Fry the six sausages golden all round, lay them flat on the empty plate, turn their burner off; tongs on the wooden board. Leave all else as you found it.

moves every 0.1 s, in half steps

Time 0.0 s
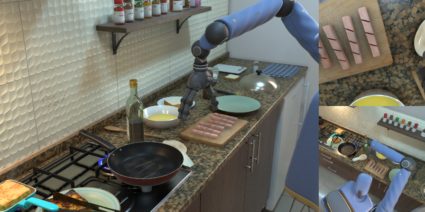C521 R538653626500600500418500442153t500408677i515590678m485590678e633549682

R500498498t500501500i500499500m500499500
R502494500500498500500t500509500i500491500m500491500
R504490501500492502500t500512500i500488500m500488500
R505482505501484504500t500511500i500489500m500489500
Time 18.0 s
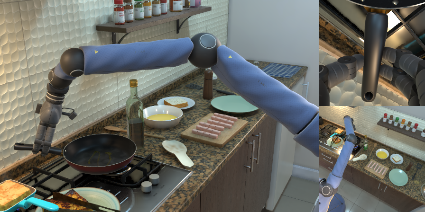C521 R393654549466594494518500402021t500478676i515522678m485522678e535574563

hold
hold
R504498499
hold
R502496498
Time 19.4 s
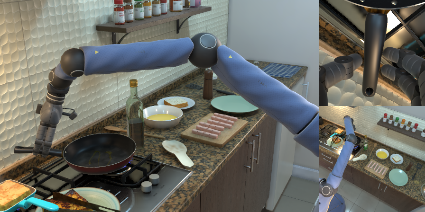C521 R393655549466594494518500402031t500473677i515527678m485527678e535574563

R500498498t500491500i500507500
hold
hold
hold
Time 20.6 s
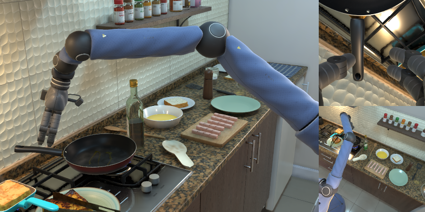C521 R403640540469595495514500401053t500462677i515537678m485537678e541564560

R568480421499512490500e519468480
R568480419499510490500e515472480
R570482419499510490500
R570482419499512490500
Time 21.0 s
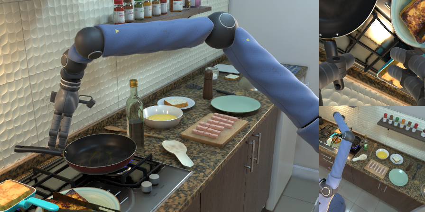C521 R418636524474597498505499400054t500461677i515538678m485537678e547556558

R570482419500512488500
R568482419500512488500
R568484415500512488500e516468460
R570484417499510490500e523458451
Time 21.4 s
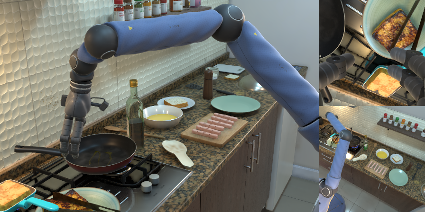C521 R433632507481598500496499400054t500461677i515538678m485537678e551550552

R570480417499510490500e518466458
R570480419499512490500e516468456
R568482419500512488500e521466450
R568484419497510490500e516474456
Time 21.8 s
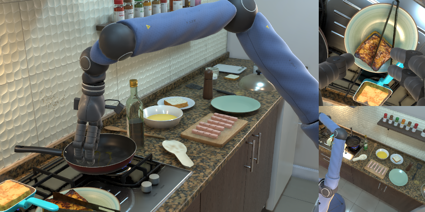C521 R448629490488599501487500401054t500461677i515538678m485537678e557541543

R565482422497510490500e511480463
R553486437499508492500e513478461
R537490455499506494500e513480465
R522494473499504496500
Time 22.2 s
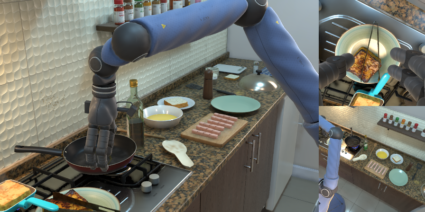C521 R458626478492600502482500402054t500461677i515538678m485537678e562535535

hold
hold
hold
hold
hold
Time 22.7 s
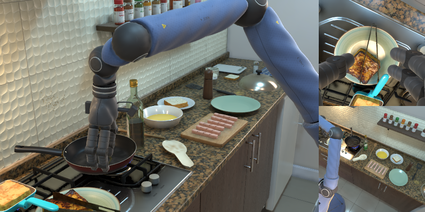C521 R459626477493600501481500402054t500461677i515538678m485537678e562535535

hold
R501498496
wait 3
R498510498t500502500i500498500m500498500
R494524499500500498500t500508499i500494499m500494499
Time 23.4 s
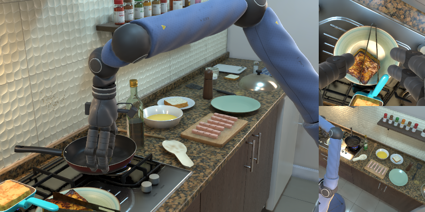C521 R458628477493600501481500402053t500462677i515537678m485537678e561536535

R486550500t500503499i500497499m500498499
R478572501500502498500t500509498i500492498m500493499
R473586502500502498500t500498500i500501500m500501500e450544511
R473588502499502496500t500498501i500501501m500501501e450546509
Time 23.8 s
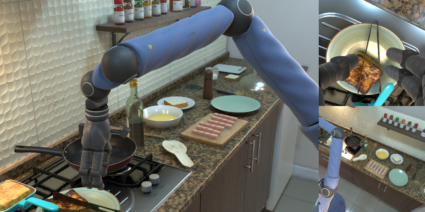C521 R453644478496600501480500402043t500467675i515532677m485532677e553543537

R478584501i500503501e450548509
R480580501500502498500t500498501e454548512
R486566500500502500500e462540511
R492552499e474530511
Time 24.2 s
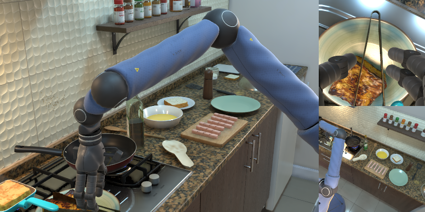C521 R449661479498600501479500402048t500464677i515534678m485534678e544552539

R500538498
R502530498
R500520498
R500512498
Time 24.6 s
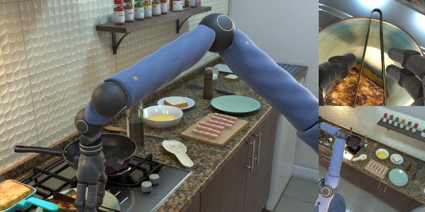C521 R449667479497600501479500402048t500464677i515534678m485534678e541556541

R500504498
hold
Rt500504500i500496500m500495500
Rt500505500i500490500m500490500
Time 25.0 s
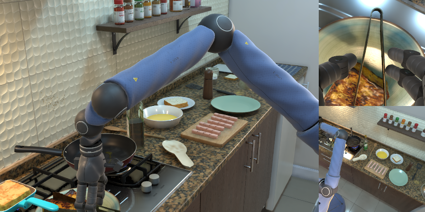C521 R449668479497600501479500402045t500466677i515533678m485533678e541556541

Rt500505500i500494500m500495500
Rt500505500i500495500m500501500
Rt500501500i500499500m500499500
Rt500506498i500495499m500492498
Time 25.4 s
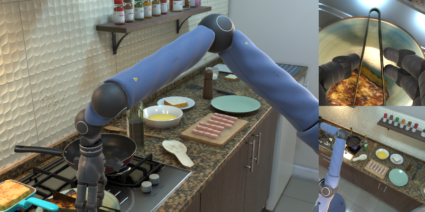C521 R449668479497600500479500402036t500470677i515527678m485530679e541556541

Rt500509497i500493498m500489497
Rt500507497i500495498m500492498
Rt500507498i500496499m500493499
Rt500507498i500496499m500494499
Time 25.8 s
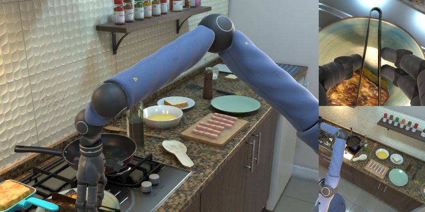C521 R449668479497600500479500402027t500474675i515522677m485525678e541556541

Rt500508498i500495499m500493498
Rt500508498i500494499m500493498
Rt500508498i500493498m500492498
Rt500506499i500494499m500494499
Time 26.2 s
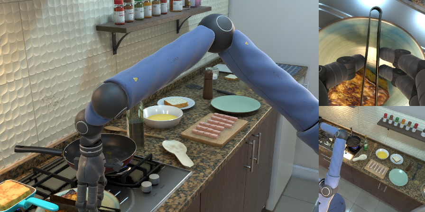C521 R449668479497600500479500402019t500479674i515519676m485520677e541556541

Rt500506499m500494499
R505498497
R507498495t500508498i500494499m500494499
R511498495m500494499
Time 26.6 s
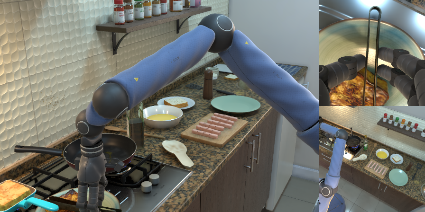C521 R449668479497600501479500402016t500480675i515517676m485519677e541556542

R515498494t500508497i500493498m500493498
R517496494t500507498i500493498
R517496494t500507498m500494499
R517498494t500507498
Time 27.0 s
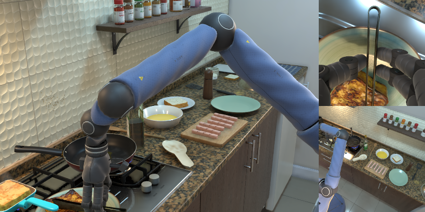C521 R453668478497600500479500402012t500482675i515515676m485516677e542555543

R517500494t500508498m500494499
R513498494i500493498
Rm500494498
R505498497t500509497i500492498m500493498
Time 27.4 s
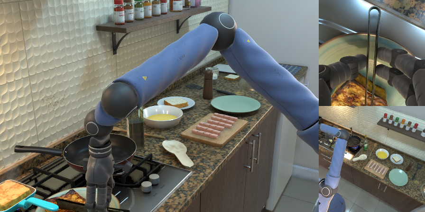C521 R455668477497600501479500402011t500482676i515515677m485516677e543555545

hold
hold
R500496498
R502488498
R505478497
